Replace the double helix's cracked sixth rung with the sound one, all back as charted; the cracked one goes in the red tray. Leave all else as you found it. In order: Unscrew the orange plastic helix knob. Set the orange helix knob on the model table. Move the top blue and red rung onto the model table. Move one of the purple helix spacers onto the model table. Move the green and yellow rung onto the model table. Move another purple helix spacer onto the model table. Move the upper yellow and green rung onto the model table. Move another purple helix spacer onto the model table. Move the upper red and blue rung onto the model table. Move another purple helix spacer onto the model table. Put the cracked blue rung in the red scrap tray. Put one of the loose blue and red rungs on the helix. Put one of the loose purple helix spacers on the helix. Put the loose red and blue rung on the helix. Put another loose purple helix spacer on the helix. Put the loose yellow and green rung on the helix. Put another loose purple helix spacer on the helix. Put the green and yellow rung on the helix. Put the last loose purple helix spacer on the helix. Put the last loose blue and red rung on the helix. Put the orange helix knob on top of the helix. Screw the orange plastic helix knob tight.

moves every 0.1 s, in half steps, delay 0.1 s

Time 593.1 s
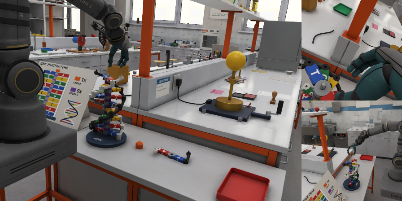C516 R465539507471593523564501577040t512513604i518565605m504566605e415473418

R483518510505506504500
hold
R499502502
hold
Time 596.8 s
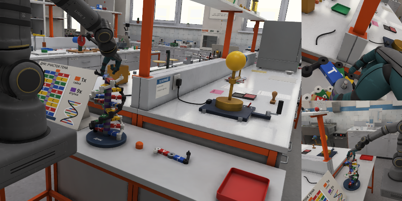C516 R460548510469591528568501574029t513510605i513566605m505537563e416473419

R500516500t500502500i500501500
R500516500m500500501
R500518500
R502514501t500505500i500495500
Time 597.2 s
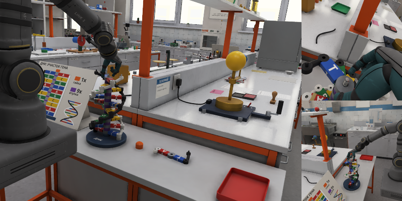C516 R460550510469591528568501574026t513512605i513565605m505537562e417473420

R502512501i500495500
Rt500505500
Rt500504500i500495500
Rt500504500
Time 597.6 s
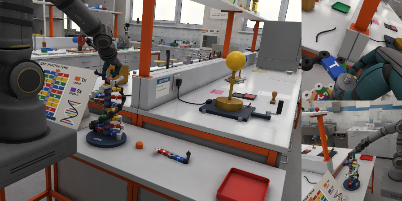C516 R460552510469591528568501574020t513517605i513561605m505537563e418473421

Rt500504500i500495500
R502492501t500501500i500499500
R502478501t500505499i500495499m500500499
R502454501t500509498i501490498m500500497
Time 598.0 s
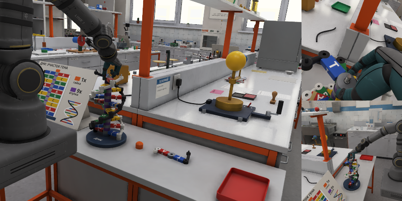C516 R460552510469591528568501574016t513519605i513559606m505537563e418473421

R502428501t500512497i501488497
R507412499m500500497
R518410499t501513497i502487496m500500497
R544430500500498500500
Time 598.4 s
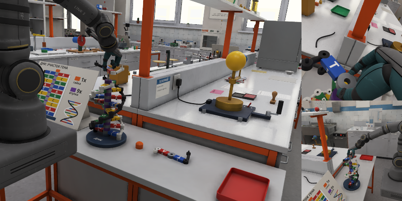C516 R460541510469591528568500574014t512520604i513557605m505537559e415473418

R577462499m500500497
R614492500500496500500
R642512500502494501500
R659532501502490501500i501488497m500500498
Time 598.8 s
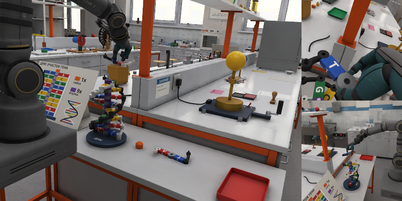C516 R472535510468591527567501575014t512520604i513557605m505537556e418473421

R663550502501486498500
R653576506501476498500
R630604512501464498500t502513497m500500498
R602632517503454499500
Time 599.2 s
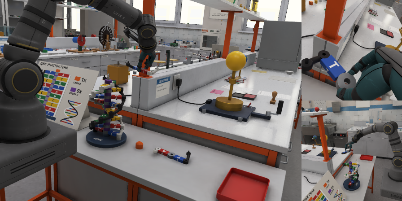C516 R497543511466591524559501581014t512520604i513557605m505537555e434478434

R574652520503448499500
R552664516503450499500
R535670509502454501500
R522674501502462501500
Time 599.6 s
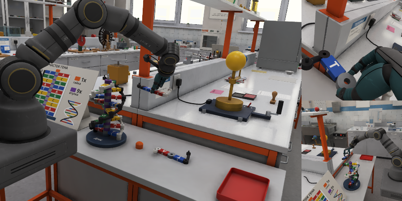C516 R509566513460591514535501594014t513520604i513557605m505537553e455494445

R510676491502470501500
R501670487503476499500
R498662484501482498500
R496640485501484498500
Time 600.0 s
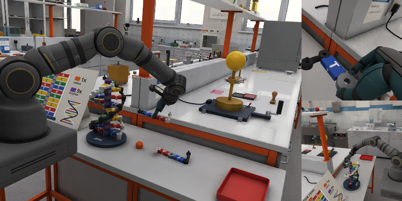C516 R511594512458590508519500598014t513520604i513557605m505537553e467513449

R497612488
R497576492500492500500
hold
R499518497
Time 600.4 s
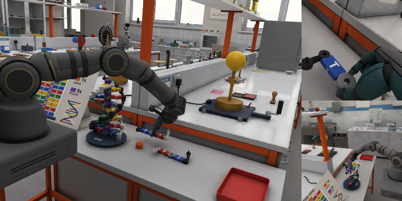C516 R510611510458590505512500599014t513520604i513557605m505537553e471527450

hold
hold
hold
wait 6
R498514499501500498500
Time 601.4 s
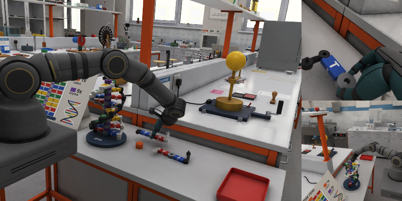C516 R510612510458591505512500599014t513520604i513557605m505537553e472529450

R498530499500500496500
R498538499
R498534499t500510498i501490498m500501500
R500522500t500503499i500497499
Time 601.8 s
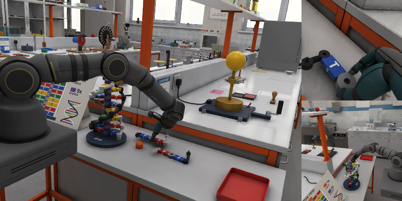C516 R510617510459591505512500599014t513520604i513557605m505537553e472531450

R500512500t500499500i500501500m500499500
Rt500499500i500501500m500499500
R500498500t500498500i500502500
R500478500t500498500i500502500
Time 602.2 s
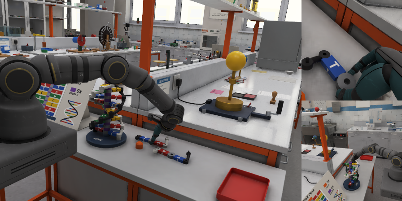C516 R510619510460591505512500599017t513518605i512559605m505537553e472533450

R498452499t500494500i500506500m500500501
R498412499t500495500m500500505
R496380500t500499500i500502500m500500507
R483352503t500499500i500501500m500500507
